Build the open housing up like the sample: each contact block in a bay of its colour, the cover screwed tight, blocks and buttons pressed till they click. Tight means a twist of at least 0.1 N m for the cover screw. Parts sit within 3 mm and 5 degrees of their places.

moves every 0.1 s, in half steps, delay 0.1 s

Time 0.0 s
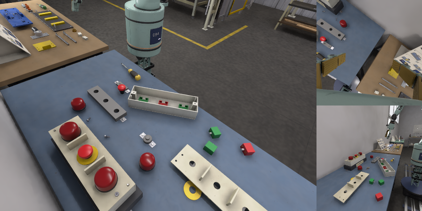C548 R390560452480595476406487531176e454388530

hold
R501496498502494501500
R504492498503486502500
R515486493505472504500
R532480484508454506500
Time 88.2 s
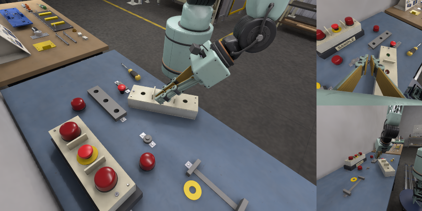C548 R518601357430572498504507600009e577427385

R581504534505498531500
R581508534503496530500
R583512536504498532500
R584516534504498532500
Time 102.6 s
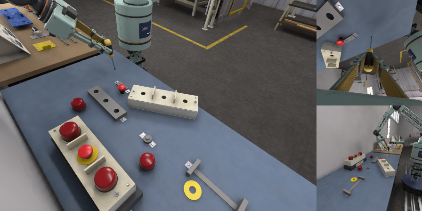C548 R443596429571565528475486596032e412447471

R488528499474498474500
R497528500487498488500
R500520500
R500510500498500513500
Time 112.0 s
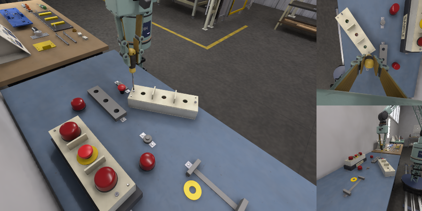C548 R483580385500600500431500428031e474425480

R503498502500422500500
R503498502500420500500
R500500503500420500500
R500500503500422500500
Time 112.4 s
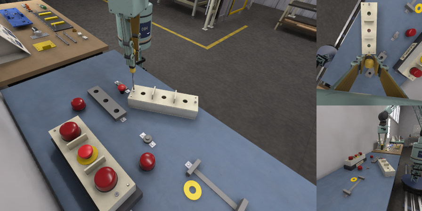C548 R483580385500600500485500401031e474425480

R500500503500422500500
R500498503500420500500
R500500503500420500500
R500500503500422500500
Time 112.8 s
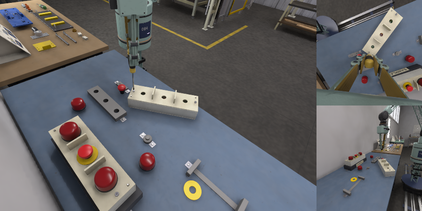C548 R483580386500600500544500410031e474424480

R500500503500422500500
R500498503500420500500
R499498502500420500500
R496500502500420500500
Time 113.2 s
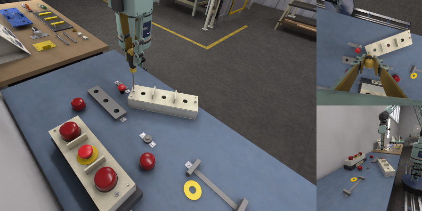C548 R483580386501600500587500451031e474424480

R496500502500420500500
R497498500500422500500
R497498500500422500500
R497500500500420500500
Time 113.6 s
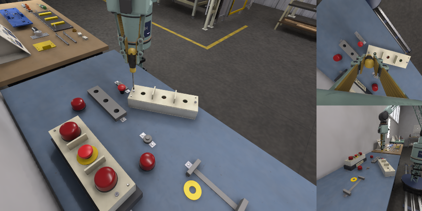C548 R482580387501600500599499510031e474424481

R497500500500420500500
R497500500499420502500
R497500500499420502500
R497500500500422500500
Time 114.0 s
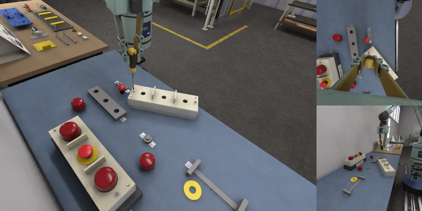C548 R482580387500600500575500566031e474424481

R497498498500422500500
R497498498500422500500
R498500499500420500500
R500502497500420500500
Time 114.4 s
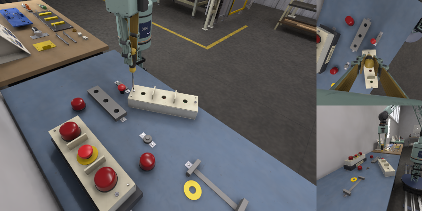C548 R481580386500600500524500597031e474424480

R498502496498422499500
R498502496498422499500
R498504499500438500500
R500510500500472500500
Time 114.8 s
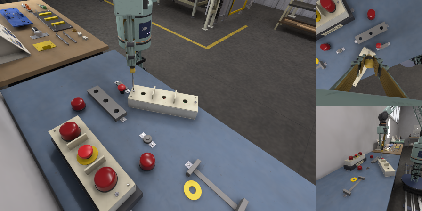C548 R481580386500600500469500595031e473425480

R500510500500494500500
hold
hold
R502506501502534501500
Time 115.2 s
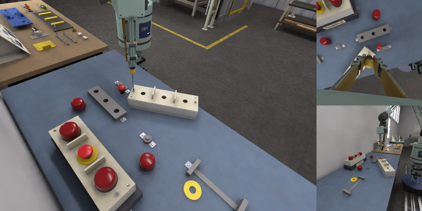C548 R481581386501600500466500594031e473425480

R500506503500568500500
R500506503500582500500
R500506503500582500500
R502506501500582500500
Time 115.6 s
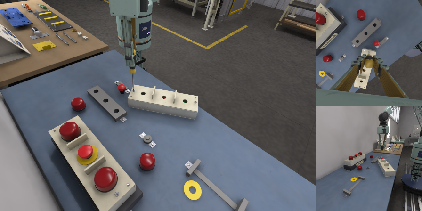C548 R481581386500600500521500598031e473425480

R502506504500582500500
R502506501500580500500
R502506501500582500500
R503506502502582501500
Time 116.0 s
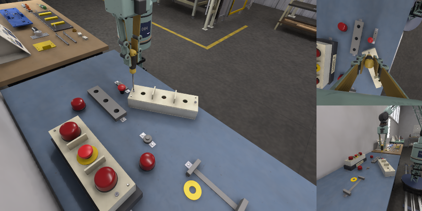C548 R482581387500600500568500574031e474424480

R503506502500582500500
R503506502500582500500
R503506500501582498500
R503506500503580500500
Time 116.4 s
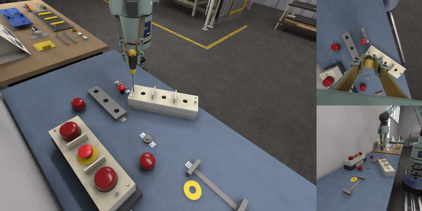C548 R482581387500600499599500513031e474424480

R503506500502582501500
R504506501500582500500
R503506500500582500500
R502506497501582498500
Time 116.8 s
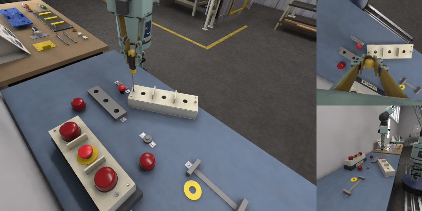C548 R483581387500600499592500461031e475424480

R502506497501582498500
R501506498500582500500
R501506498500580500500
R501506498501582498500
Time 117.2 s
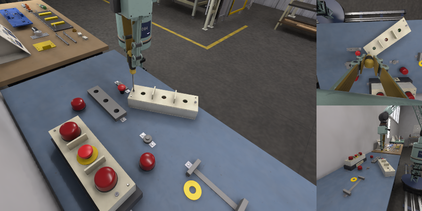C548 R483581386500600500553500415031e475425480

R500506497501582498500
R501506498500582500500
R501506498500582500500
R500506497500582500500
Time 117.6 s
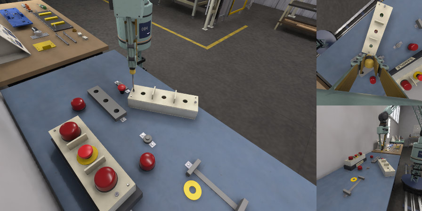C548 R483581385500600500494500400031e475425479

R497506498501582498500
R497506498500582497500
R497506500498582499500
R500506500500580500500
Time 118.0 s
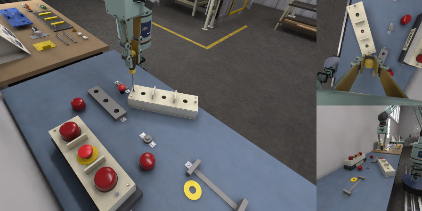C548 R482581385500600500431500427031e474426479

R498506499500580500500
R498504499500572500500
R499498502498542499500
R500492500500504500500
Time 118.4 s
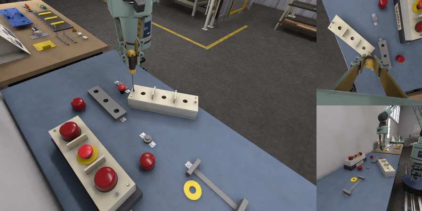C548 R482581385500600500406500466031e474426479

R503492500500462500500
R504496501500432500500
R503500502500420500500
R503498502500420500500
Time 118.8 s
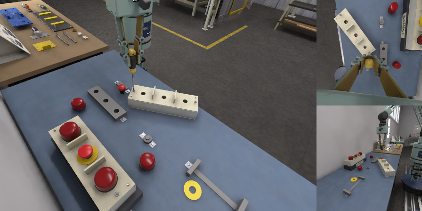C548 R483580385500600500429500430031e474425479

R502500501500422500500
R502500501500422500500
R503500502500420500500
R502500504500420500500
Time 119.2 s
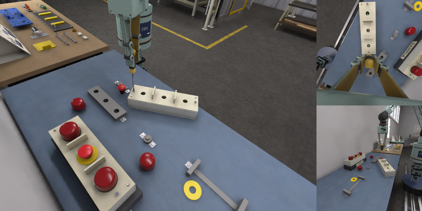C548 R483580385500600500474500404031e474425480

R500500503500420500500
R500500503500422500500
R500498503500422500500
R499498504500420500500
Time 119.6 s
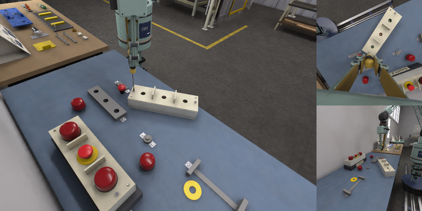C548 R483580386500600500541500409031e475425480

R498498503500420500500
R499500502500420500500
R499500502502422501500
R498500503502422501500
